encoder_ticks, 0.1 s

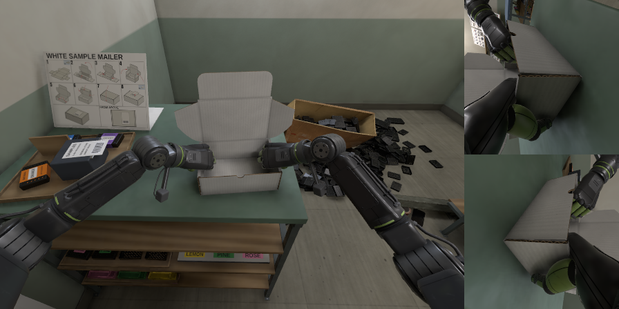R joints 44 29 -36 89 65 -63 -76, 594 -112 873, 62 4 -78, -6 100 0, 5, tips 15 32 125, 20 51 125, 4 53 125, -13 53 122, -28 53 110. L joints 52 38 -54 97 59 -51 -50, 580 108 875, 61 6 -79, -9 100 1, 5, tips 16 -33 124, 22 -53 125, 4 -53 125, -12 -52 122, -28 -52 109. Torso joints 383. Base. Head 1 42. Camera 106 2 1358, 74 2 -67, 2 -100 0
2544,2375,1644,3066,2793,1335,1188,5,15,32,125,20,51,125,4,53,125,-13,53,122,-28,53,110,2635,2477,1429,3157,2722,1464,1476,5,16,-33,124,22,-53,125,4,-53,125,-12,-52,122,-28,-52,109,383,0,0,2048,2062,2526

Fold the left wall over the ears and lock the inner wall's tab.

2538,2375,1646,3065,2796,1344,1181,11,15,29,124,22,55,125,4,58,125,-13,57,122,-29,57,110,2629,2478,1429,3156,2720,1473,1472,11,16,-29,124,23,-58,125,3,-57,125,-12,-56,122,-27,-55,109,382,0,0,2048,2062,2526
